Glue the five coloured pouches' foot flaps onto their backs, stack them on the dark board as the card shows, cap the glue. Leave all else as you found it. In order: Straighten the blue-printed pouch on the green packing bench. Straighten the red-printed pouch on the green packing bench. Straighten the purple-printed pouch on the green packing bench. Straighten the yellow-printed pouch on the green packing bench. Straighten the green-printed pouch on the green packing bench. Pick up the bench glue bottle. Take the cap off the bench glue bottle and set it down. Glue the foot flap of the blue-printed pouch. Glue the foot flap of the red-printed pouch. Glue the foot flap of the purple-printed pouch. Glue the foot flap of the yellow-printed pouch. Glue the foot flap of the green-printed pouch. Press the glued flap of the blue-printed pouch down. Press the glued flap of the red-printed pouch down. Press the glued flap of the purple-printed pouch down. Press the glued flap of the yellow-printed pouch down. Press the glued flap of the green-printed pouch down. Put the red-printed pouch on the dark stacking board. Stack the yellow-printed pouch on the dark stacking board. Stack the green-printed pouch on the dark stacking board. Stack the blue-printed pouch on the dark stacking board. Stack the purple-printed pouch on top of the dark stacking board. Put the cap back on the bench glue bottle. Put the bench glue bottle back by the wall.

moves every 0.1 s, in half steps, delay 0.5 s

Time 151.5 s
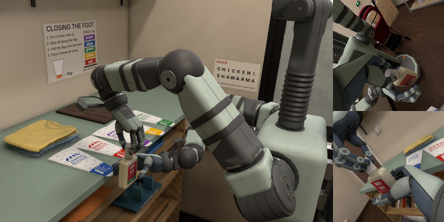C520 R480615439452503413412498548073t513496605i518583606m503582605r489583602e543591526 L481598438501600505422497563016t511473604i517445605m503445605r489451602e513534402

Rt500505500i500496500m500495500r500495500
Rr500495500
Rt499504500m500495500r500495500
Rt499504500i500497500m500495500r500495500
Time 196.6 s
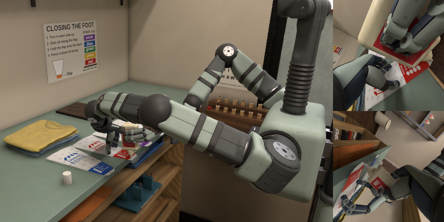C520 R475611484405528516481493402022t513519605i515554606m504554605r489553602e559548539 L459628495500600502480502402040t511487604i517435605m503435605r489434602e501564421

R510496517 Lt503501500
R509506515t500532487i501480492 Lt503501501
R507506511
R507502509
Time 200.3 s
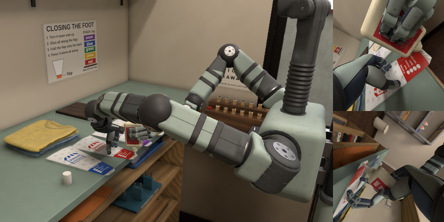C520 R477611490404528510488493401022t512519605i515554605m503554605r489553602e562549545 L459628495500600502480502402040t513487605i517435605m503435605r489434602e501564421

R505498507
R504490504
R502478502
R502460500 Lt501500500
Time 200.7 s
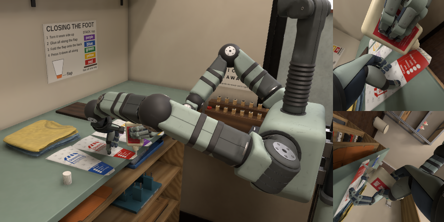C520 R478611492404528510488493401022t512519605i515554605m503554605r489553602e563549546 L459628495500600502480502402040t513487605i517435605m503435605r489434602e501564421

R500448498
R500462498
R500486498
R502498500
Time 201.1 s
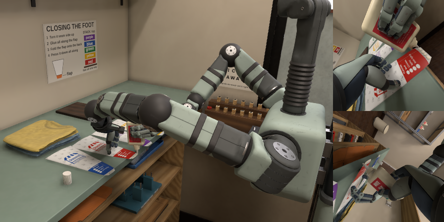C520 R478610494404528510488493401022t512519605i515554605m503554605r489553602e565549547 L459628495500600502480502402040t513487605i517435605m503435605r489434602e501564421

hold
Rt499530489i502482493m500491496r500497499 L500506500t500500499
Rt498525492i502485495m500493497r500498500 L496506502500502500500
Rt498522494i502488496m500494498 L492506503500506500500
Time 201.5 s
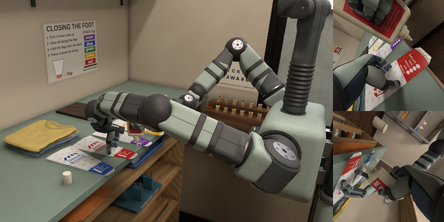C520 R478601493404528510488493401022t512519605i515554605m503554605r489553602e569543546 L459628495500600502480502402040t513487605i517435605m503435605r489434602e501564421

Rt499519495i500490497m500494498 L489504505502508500500
Rt500518496i500492498m500495498 L487504505502506500500t498499501i501500500
Rt501517496i499493498 L494498503
Rt501516496 L498488500
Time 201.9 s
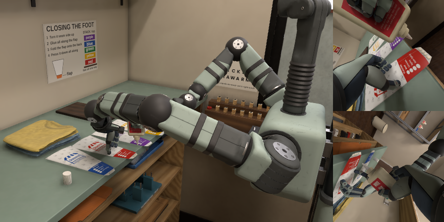C520 R479601493404528510488493401022t511519605i517554606m503554605r489554602e569543546 L459629495500600502480501402040t514487604i517435605m503435605r489434602e501564421

Rt501515497i499493498 L500460498500492500500t498500500
Rm500496499 L502438498500484500500
R504496498t500514497 L506454499500488500500
L504484498
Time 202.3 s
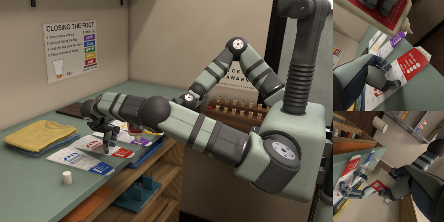C520 R479601493404528510488493401023t510518605i519553606m503554605r489554603e569543546 L456629497500600502476502403040t515487604i518435605m503435605r489434602e501566425

Ri500494498
hold
hold
hold
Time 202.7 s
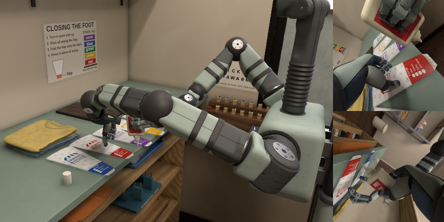C520 R478601493404528510488493401023t511518605i518554606m503554606r489554603e569543546 L456620497500600502483502402040t512487604i518435605m503435605r489434602e502562424

hold
L504498500
hold
hold
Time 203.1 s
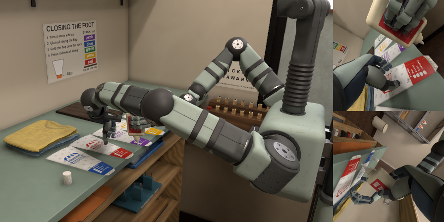C520 R478602493404528510488493401023t511518605i518554606m502554606r489554603e569543546 L456620497500600502483502401040t512487604i518435605m503435605r489434602e503561424

hold
Rt501514497 B500496500
B500484500
B500468500
B499455501
B499450501
B499453500
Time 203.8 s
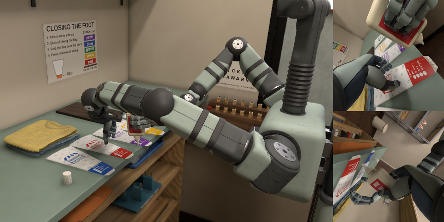C520 R478601493404528510488493401023t511518605i518554606m502554606r489554603e569543546 L456620497500600502483502401040t512487604i518435605m503435605r489434602e503561424

B500464500
B500480500
hold
hold
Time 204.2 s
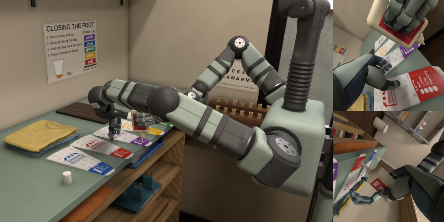C520 R483602504405528510488493401023t512518605i518554606m502554606r489553603e574543557 L461620507500600502483502401040t512487604i518435605m503435605r489434602e508561435

hold
hold
hold
hold
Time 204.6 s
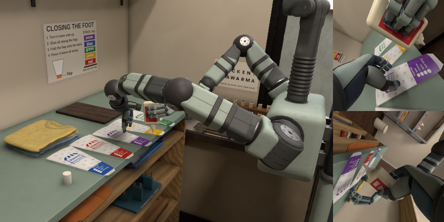C520 R490601520404528509488492401023t512518605i518554606m502554606r489553603e580543571 L468619523500600501483501401040t512487604i518435605m503435605r489434602e514561449

hold
hold
R497510486500502500500t499521494i499489496m501494497r501497499 L512528497500504500500
R490522473500506502500t501531489i499484494m501491496r501495498 L522554496500510500500
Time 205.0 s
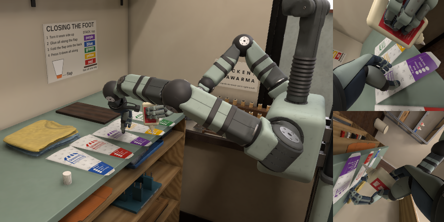C520 R490601518404528510488493401023t512518605i518554606m502554606r489553603e580543571 L467620521500600502484502401040t512487604i518435605m503435605r489434602e514561449

R487528469502506502500t501534487i499482493 L516550496
R490524473502504500500m501491496 L506526497
R497518484500504500500 L504510498
R501514494 L504506498
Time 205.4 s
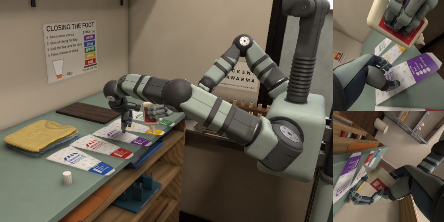C520 R490601518404528510488493401023t512518605i518554606m502554606r489553603e581543571 L468620522500600502483502401040t512487604i518435605m503435605r489434602e514561449

R500514498t502533487 Lt501500500
R500512500
R500508496
R499502492 Lt502500501
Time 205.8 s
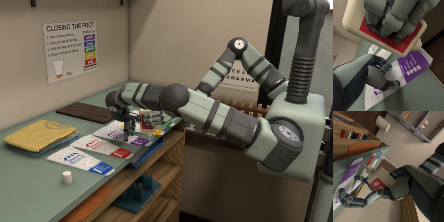C520 R487607513405527513484493401022t512519605i518553605m503553605r489553602e574546566 L470628521500600502479502402040t512487604i518435605m503435605r489434602e513564447

R497498490
R497498490
R497498490
R499496492 Lt502500500
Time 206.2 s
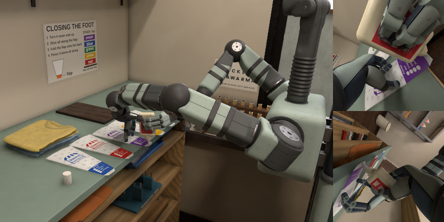C520 R487610512405527514483493402022t513519605i518553605m504553605r489553602e572548565 L470629521500600502479501402040t512487604i518435605m503435605r489434602e513564448

R504492502
R507488515
R508496517 Lt502500500
R509506513
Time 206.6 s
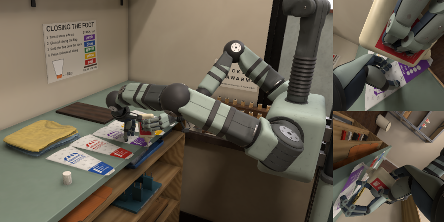C520 R486611510405527514483493402022t513519605i518553605m504553605r489553602e571548564 L470628521500600501479501402040t512487605i518435605m503435605r489434602e513564448

R507508511 Lt503500500
R505502511
R505498509
R505498509
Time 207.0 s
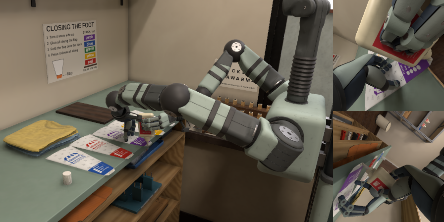C520 R486610511405527514483493402022t513519605i518553605m504553605r489553602e571547564 L470628521500600501479501402040t512487604i518435605m503435605r489434602e513564448

R507498511
R507498511 Lt503500501
R505498509
R505498509
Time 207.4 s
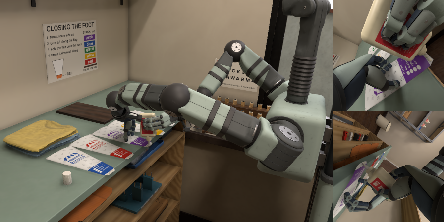C520 R487611513405527514483493402022t513519605i518553605m504553605r489553602e572548566 L470629521500600501479501402040t512487604i518435605m503435605r489434602e513564448

R507498509
R507498509
R505500509
R505498509
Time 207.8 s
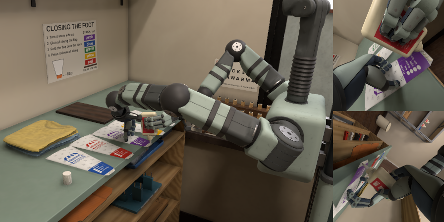C520 R488611515405527514483493402022t513519605i518553605m504553605r489553602e573548568 L470629521500600501479501402040t512487604i518435605m503435605r489434602e513564448

R503490506
R502478504
R502460500
R500448498e526472498
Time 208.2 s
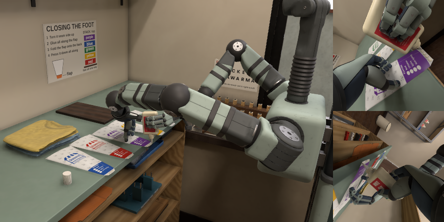C520 R490610517405527514483493402022t513519605i518553605m504553605r489553602e574548569 L470628521500600501479501402040t512487605i518435605m503435605r489434602e513564448

R500462498e518482500 Lt503499500
R502486498
hold
hold
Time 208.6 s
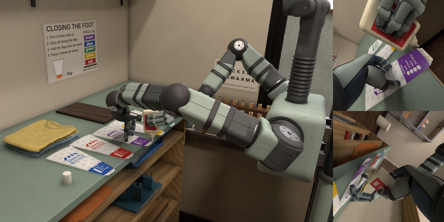C520 R490609519405527514483493402022t513519605i518553605m504553605r489553602e576546570 L470628521500600501479501402040t512487605i518435605m503435605r489434602e513564448

Rt502530489i499484494 L498506502t503500499
Rt501526492i499487496m500493497r500496499 L492506503502498498500
Rt500522494i499489497m500494498r500497499 L489506505502496498500
Rt500520495i499490497m500495498 L489504507500496500500
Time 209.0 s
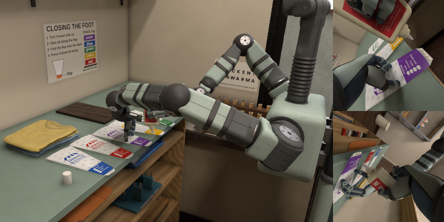C520 R490602519405527514483493402022t513519605i518553605m504553605r489553602e580542569 L470628521500600501479501402040t512487605i518435605m503435605r489434602e513564448

Rt500518495i500491497 L493498505t498499500
Rt499517496m500495498 L500486500t497499501
Rt499516496m500496498r500498499 L502460498502496500500t497499501i499500500
Rt499515497i499492498 L504438498502494500500
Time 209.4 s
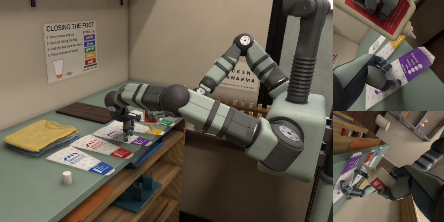C520 R490601518405527514483493402022t513519605i518554606m504553605r489553602e580542569 L469629522500600502480502402040t517488604i518435605m503435605r489434602e513565449

Ri499493498m500496499 L506454499t498500500
Rt499515497r501499500 L504482500
Rt499514497 L502498500
hold
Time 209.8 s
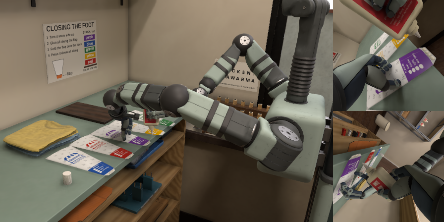C520 R490602519405527514483493402023t513518605i518554605m503553605r489553602e580542569 L467627523500600501482501402040t515487604i518435605m503435605r489434602e513565450

Rm500496499 L502504498
L506528499500504500500
L510552499500508500500
L508548499
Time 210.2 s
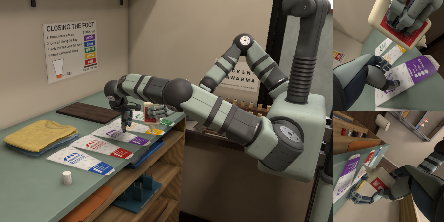C520 R490602519405527514483493402023t513518605i518554606m503554605r489553602e580542569 L468619523500600502484502401040t513487604i517434605m503435605r489434602e514561450

L502530498
L498512500
L496506502
Ri500493498 L496500502
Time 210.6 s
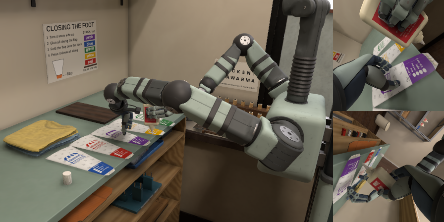C520 R490602518405527514483493402023t513518605i518554606m503554606r490553602e580542569 L468624523501600502482502402040t512487604i517434605m503435605r489434602e514562450

L498490500
R500498500 L500462498
L504438498
L506454499
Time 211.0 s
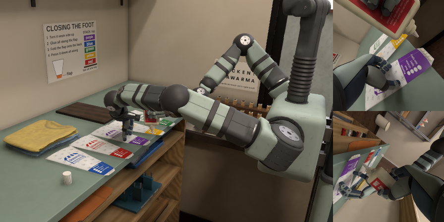C520 R490601518405527514483493402023t513518605i518554606m503554606r490553602e580542569 L468628523500600502480502402040t513487604i517435605m503435605r489434602e513565450

hold
hold
hold
L502498500
